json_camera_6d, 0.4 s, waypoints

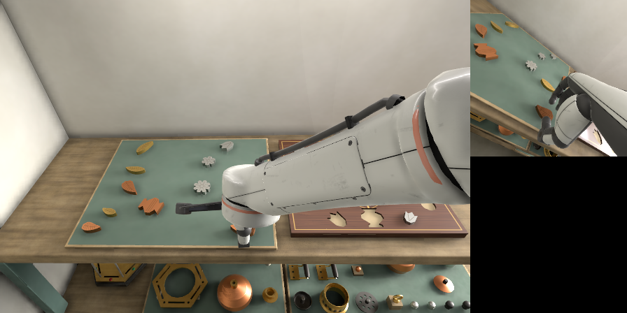R 21 163 695, 4 76 65, 6 -65 76, 21, tips 24 37 155, 24 96 156, 9 62 105, -14 57 94, -30 56 85. Base. Camera 605, -4 -76 -65
{"arm": {"position": [0.021, 0.163, 0.695], "rotation": [-0.997, -0.007, 0.071, 0.058, -0.648, 0.759], "gripper": 0.021, "thumb": [0.024, 0.037, 0.155], "index": [0.024, 0.096, 0.156], "middle": [0.009, 0.062, 0.105], "ring": [-0.014, 0.057, 0.094], "little": [-0.030, 0.056, 0.085]}, "base": [0.000, 0.000, 0.000]}

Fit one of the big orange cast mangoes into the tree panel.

{"arm": {"position": [0.020, 0.165, 0.695], "rotation": [-0.998, -0.008, 0.065, 0.055, -0.644, 0.763], "gripper": 0.022, "thumb": [0.024, 0.036, 0.154], "index": [0.024, 0.097, 0.156], "middle": [0.009, 0.061, 0.105], "ring": [-0.014, 0.057, 0.093], "little": [-0.030, 0.056, 0.084]}, "base": [0.000, 0.000, 0.000]}
